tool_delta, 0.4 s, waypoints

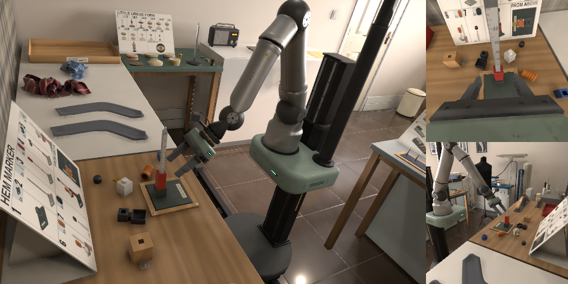R -30 544 740, -67 68 -30, -41 0 91, 70. Camera 1471, 8 51 85, 99 -16 0

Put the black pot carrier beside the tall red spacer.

R481450524487486515500
